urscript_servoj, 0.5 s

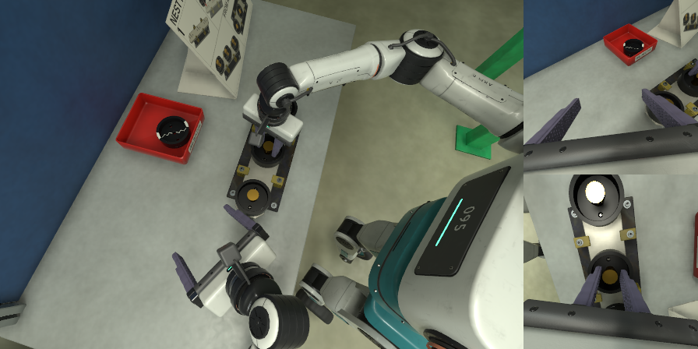R joints 87 7 -83 70 -95 95 147, 517 -7 77, 0 -1 -100, 100 9 0, 39. L joints 83 79 -76 141 -124 71 61, 469 270 167, 70 -7 -71, -9 -100 0, 128. Torso joints 360. Base. Camera 360 260 725, 17 -28 -94, -77 -63 5
servoj([1.5184, 0.1255, -1.4493, 1.2198, -1.6631, 1.6663, 2.5698]) # right
rq_move(178) # right
servoj([1.4482, 1.3744, -1.3270, 2.4542, -2.1626, 1.2429, 1.0700]) # left
rq_move(0) # left
set_torso([0.360])
set_base([0.000, 0.000, 0.0000])

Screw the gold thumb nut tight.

servoj([1.5339, 0.1321, -1.4756, 1.2296, -1.6418, 1.6449, 1.4320]) # right
set_base([0.000, 0.000, 0.0001])
